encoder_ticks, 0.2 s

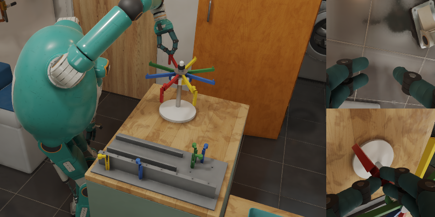R joints 145 19 -110 73 -61 93 -82, 476 9 1134, 24 -46 -85, 80 -41 45, 0, tips 0 -8 142, 12 6 146, -12 10 145. L joints 17 39 -89 58 -148 18 -47, 68 332 372, -7 -6 -100, -36 -93 8, 30, tips 0 24 146, 12 -23 147, -12 -23 147. Torso joints 469. Base. Camera 132 -1375 1829, 19 79 -58, 98 -20 5
3695,2267,792,2873,1353,3111,1119,0,0,-8,142,12,6,146,-12,10,145,2244,2491,1040,2705,362,2252,1508,30,0,24,146,12,-23,147,-12,-23,147,469,0,0,2048

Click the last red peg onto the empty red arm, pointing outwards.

3691,2265,791,2875,1352,3108,1123,0,0,17,127,12,-18,132,-12,-12,134,2243,2489,1038,2703,363,2251,1508,30,0,24,146,12,-23,147,-12,-23,147,469,0,0,2048
